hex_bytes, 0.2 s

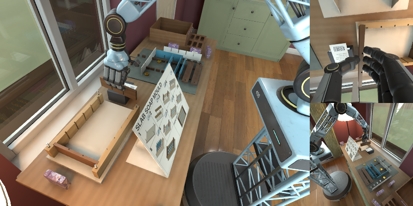R -137 536 642, -4 100 -7, -48 -8 -87, 6, tips 0 -16 175, 30 13 177, 0 13 178, -30 14 177. Base. Camera 726, 4 72 70, 100 -6 0

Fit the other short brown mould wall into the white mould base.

7FA9408FD8068326F9FFF800800800800800800800800800800800800800800800
